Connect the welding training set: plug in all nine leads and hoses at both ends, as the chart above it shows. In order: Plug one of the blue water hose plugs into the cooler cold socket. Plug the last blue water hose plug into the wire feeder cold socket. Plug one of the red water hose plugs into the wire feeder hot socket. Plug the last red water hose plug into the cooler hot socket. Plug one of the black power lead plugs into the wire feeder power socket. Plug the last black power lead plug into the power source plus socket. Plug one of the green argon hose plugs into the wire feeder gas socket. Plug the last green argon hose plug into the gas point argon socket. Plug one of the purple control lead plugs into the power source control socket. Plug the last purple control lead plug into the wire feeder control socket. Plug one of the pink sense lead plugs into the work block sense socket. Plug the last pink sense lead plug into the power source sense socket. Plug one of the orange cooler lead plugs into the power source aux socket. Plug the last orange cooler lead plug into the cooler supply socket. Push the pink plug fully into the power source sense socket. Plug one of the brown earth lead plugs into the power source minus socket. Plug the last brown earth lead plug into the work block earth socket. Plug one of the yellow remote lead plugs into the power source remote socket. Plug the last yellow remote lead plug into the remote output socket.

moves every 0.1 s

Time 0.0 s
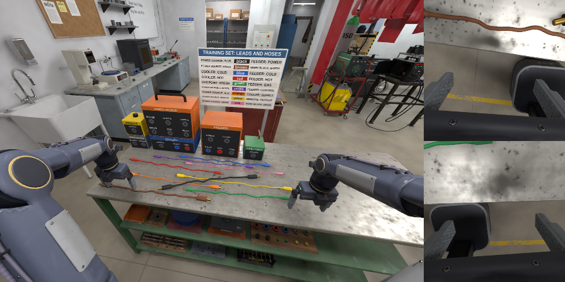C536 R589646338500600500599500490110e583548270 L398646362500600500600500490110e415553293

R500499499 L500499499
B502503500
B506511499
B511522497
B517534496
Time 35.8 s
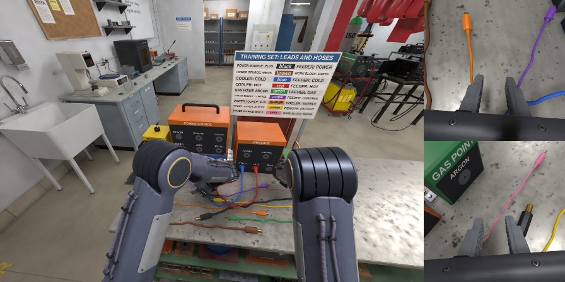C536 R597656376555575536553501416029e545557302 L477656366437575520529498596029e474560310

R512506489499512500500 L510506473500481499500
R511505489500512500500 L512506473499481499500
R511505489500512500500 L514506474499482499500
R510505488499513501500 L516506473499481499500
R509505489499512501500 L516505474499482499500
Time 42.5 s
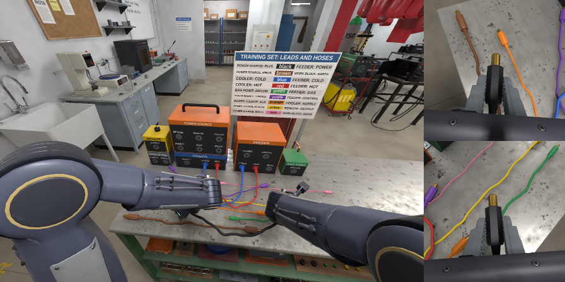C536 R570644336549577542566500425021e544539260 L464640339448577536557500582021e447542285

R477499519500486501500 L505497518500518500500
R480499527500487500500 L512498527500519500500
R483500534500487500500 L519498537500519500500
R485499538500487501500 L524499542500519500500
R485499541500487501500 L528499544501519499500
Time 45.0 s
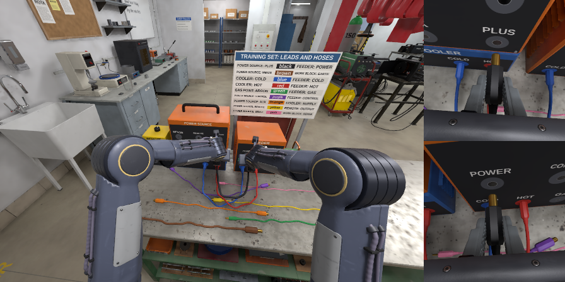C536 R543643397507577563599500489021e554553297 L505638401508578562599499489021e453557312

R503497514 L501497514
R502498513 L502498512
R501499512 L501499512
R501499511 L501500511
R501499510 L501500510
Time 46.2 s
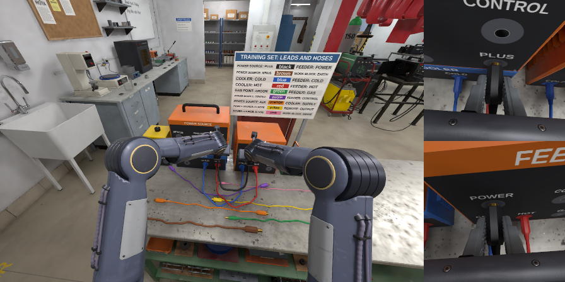C536 R544643406507577563599499489021e556557304 L507638409508578562599499489021e455562319

R501499509 L501500508
R501499512 L501500511
R502499515 L501500514
R502499514 L501500515
R502499514 L501500513
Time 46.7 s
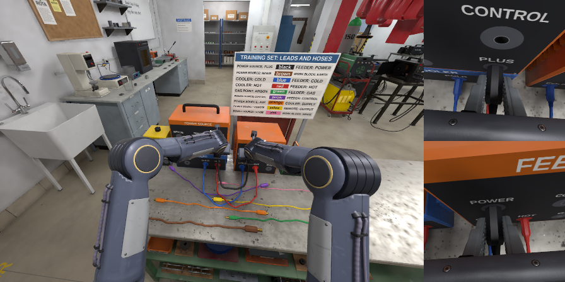C536 R544643408507578562599499489021e557559306 L507638412507579561599499489021e455563322

hold
R502499514 L501500513
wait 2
R501499510 L501500509501500499500
R501499505501500500500 L500500504
R500499501 L500500500e495498499
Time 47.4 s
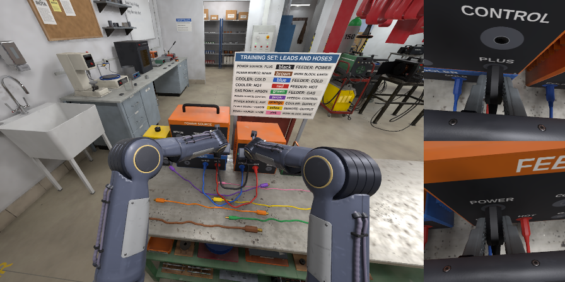C536 R544643407507578562599499489021e557558305 L507638411507579561599499489021e455563321

R500499497 L500499496500500500500e495498499
R499499497 L500499496e498499499
R499499497500500500500
hold
hold
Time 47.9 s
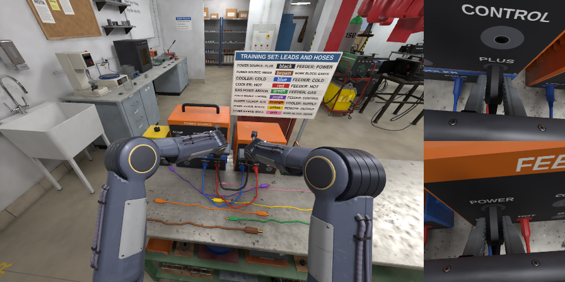C536 R544643405507578563599499489021e556557302 L506638409507578562599499489021e454562318

R499499497499500500514 L500499496499500500514
hold
hold
hold
hold
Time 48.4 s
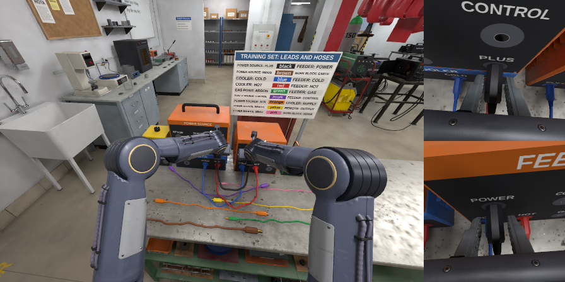C536 R544643405507578562599499489035e556557302 L507638409507579561599499489035e454562318

hold
L499500500
hold
R500499499
hold
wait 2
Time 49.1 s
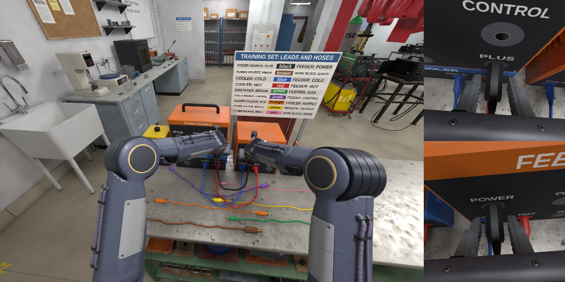C536 R544643405507578562599499489035e556557302 L506638409507579561599499489035e453562318

R500494496 L499495496
R500489491501501500500 L498489492
R503483483501503500500 L493483485500497500500
R507481476500505499500 L487481478500494500500
R514480468500509499500 L479480472501491501500
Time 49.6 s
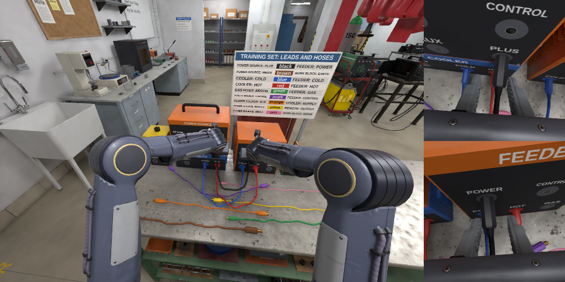C536 R546636397511578562599498484035e556552296 L503631402504579561600499495035e451557313

R518481462501512499497 L472481466501488501497
R524483456501514499500e503482465 L465483462501484501500
R526487454501516499500 L463487460501483501500
R529490454501517499500 L465490460501482501500
R528493457501517499497 L468493463501482502500
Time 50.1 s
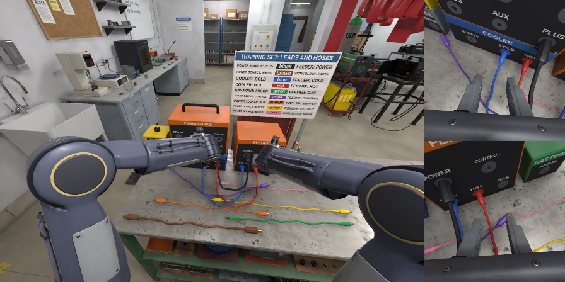C536 R559629375528576558591498458031e557543277 L485624383485577562597500523032e445547296

R530498462500517499500 L474499468500482502500
R532503468500517499500 L482504472500482501500
R534509473500517499500 L491511476501481501500
R535512477501517499500 L497514480501481502497
R535514480501517499497 L501517482501482502500
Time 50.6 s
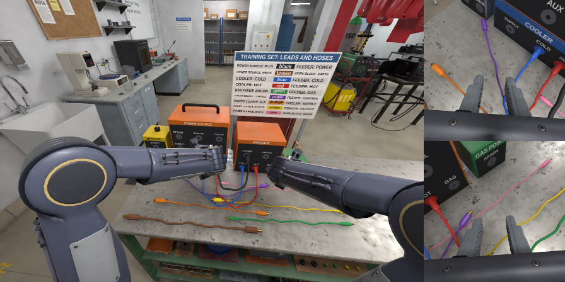C536 R575632361544575549576498435031e559541270 L478627371465576555586502551029e448545293

R534515480501518499500 L504518481501482501500
R533516479501517499500 L505519480501482501500
R533516478501518499500 L506519478501481501500
R531515477501517499500 L507518477501481501500
R530515476501517498500 L508519476501481501497
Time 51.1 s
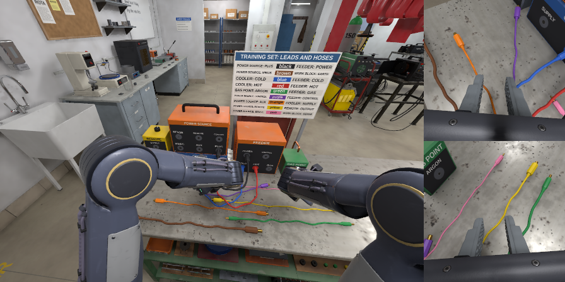C536 R592640350559573534551498414028e557542274 L481638360447574542564502577029e461548297

R528515475501517499497 L509518476501482501500
R527516475501517499500 L510519474501482501500e524512511
R526515474501517499500 L512519473501482501500
R524515474501517499500 L513519472501482501500
R522515473501517499500 L515518471501482501500
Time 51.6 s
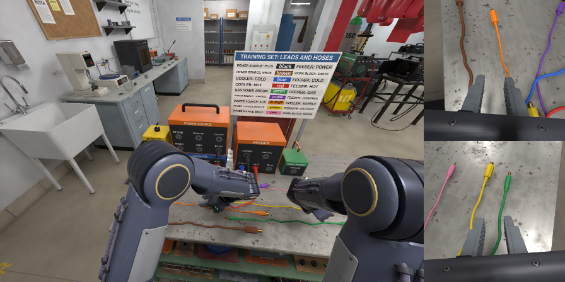C536 R608650336568572513519500402025e554545282 L488649345434572522532501595026e475554302

R521515474501517499500 L515518472501482501497
R518514476501515499500 L514516475501484500500
R514511480500512499500 L512513479500487500500
R510507485500509499500 L509510484500490500500
R506504490500506500497 L505507489500494500500
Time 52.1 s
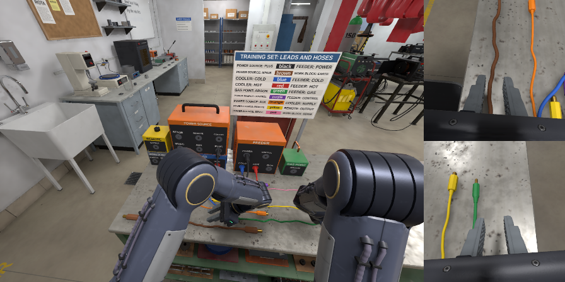C536 R616656326571571498497500400025e553549290 L494656335429571506508500600023e486560304

R502502495 L502503495500497500500
R500500498500501500500
L499499499
hold
hold
hold
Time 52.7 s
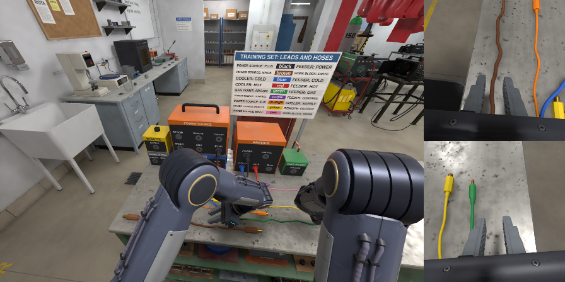C536 R617657325571571497495500400022e554549291 L495656334429571504506500600023e487561304

B500496500
B500484500
B499468499
B499456498
R503501498 B499453498
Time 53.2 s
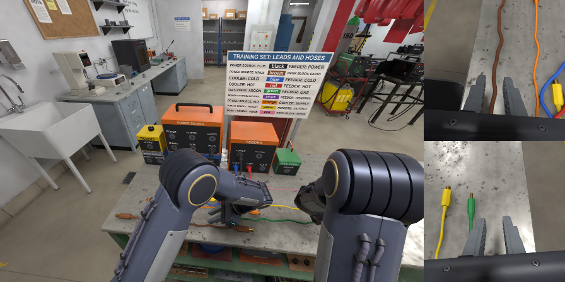C536 R617657325571571497495500400022e554549291 L495656334430571504506500600023e487561304

B499459499
B500472499
hold
hold
hold
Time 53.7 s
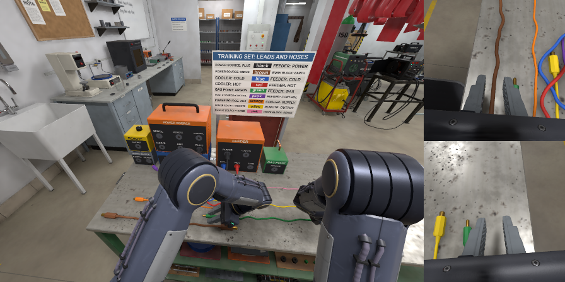C536 R616657325571571497495500400022e553549290 L494656334429571504506500600023e486561304

hold
hold
hold
hold
R499500503 L499501502
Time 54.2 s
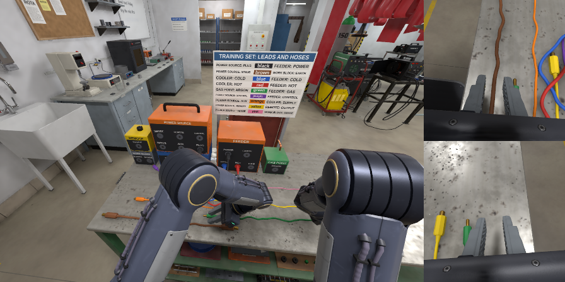C536 R616657325571571497495500400022e553549291 L495656334429571504506500600023e486561304

R500502508 L499503506
R500504515 L499505512
R500506520 L500506516
R500506522500499500500 L500507517
R501506520 L500507516
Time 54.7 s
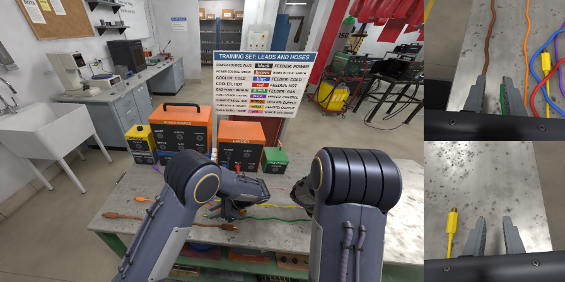C536 R617659334571571497496500400022e553553297 L495659340429571504506500600023e488564307

R500504516 L499505513500501500500
R500503511 L500503509
R499501505
R499500501 L499500500
hold
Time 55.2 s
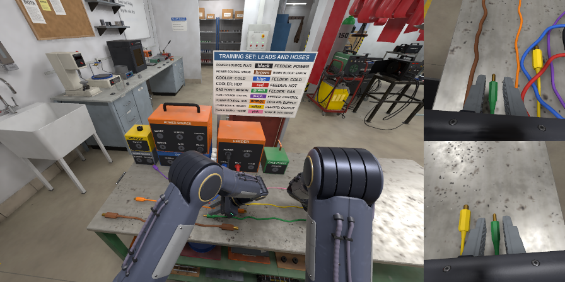C536 R617661339571571497496500400022e553556301 L495661345429571505507500600023e489567309

hold
R500501500 L499502500
R500505500 L499506500501499499500
R500510499 L499510500
R500513499 L499514499500498500500
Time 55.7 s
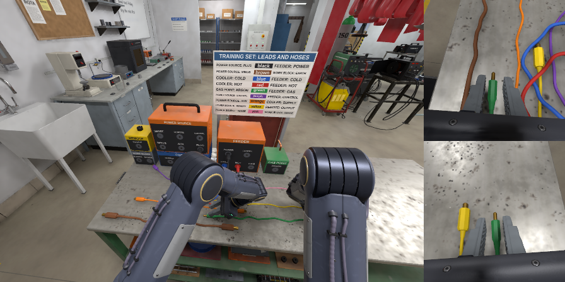C536 R618664339571571497496500400022e552557303 L495663345430571505506500600023e490568310

R501515499 L500516499500498500500
R501515500 L500516500
R500514499 L499515500
R499513499 L499513499
R499509499 L499510499
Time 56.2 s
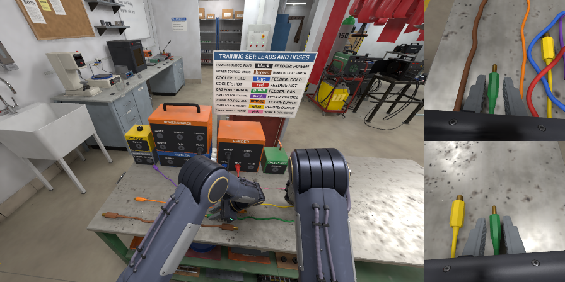C536 R618672339571571497496500400022e551563309 L496672345430571503504500600023e493573312

R499506499 L499506499
hold
L499500499
hold
R499499499500501500478 L500500499500500500477
hold
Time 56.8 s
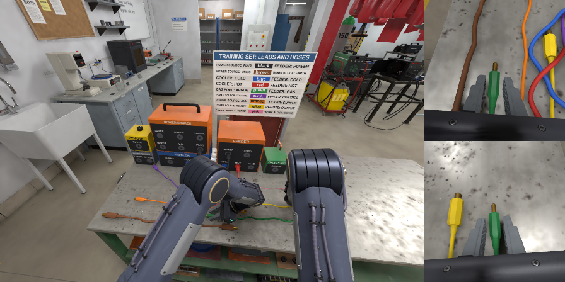C536 R618673339571571497495500400022e550564311 L496674345430571503504500600023e493574313

hold
hold
hold
hold
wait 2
R499493499 L499493499
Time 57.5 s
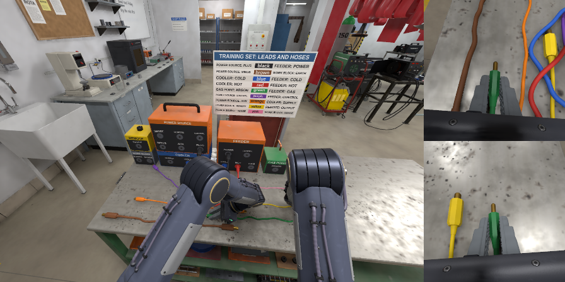C536 R618674339570571497495500400014e550564311 L496674345430571503504500600013e494574313

R499485499 L499485499e492492499
R499473499 L499473499
R499463499 L498463500
R499455499500499499500 L499455500
R501450500500498499500 L499450500500502500500
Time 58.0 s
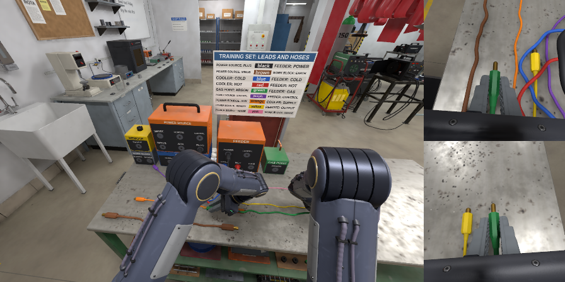C536 R618659339571571497496500400014e553554299 L496659345430571504505500600013e488566309

R503452502501496500500 L499452503501505500500
R505458503501493500500 L499458506501508500500
R508467505501488500500 L499467510501512500500e484485491
R510473507501485500500 L500472513502516499500
R511476508502483500500 L501476514502518499500
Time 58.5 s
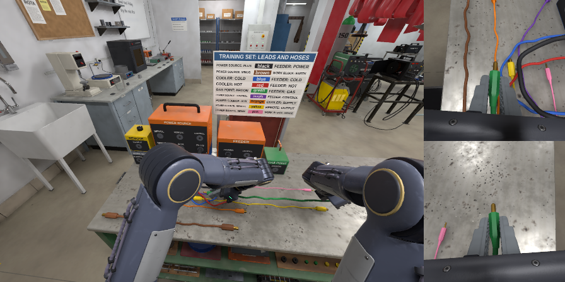C536 R621638343568572512516502401014e561545280 L497637350434572520526497597013e479556302

R511477508502483500500 L502477514502519499500
R510479508502483500500 L502479514502519499500
R509479509502482500500 L503479515502519500500
R504485511502482500500 L507485516502519500500
R500492515502482500500 L511493518502520500500
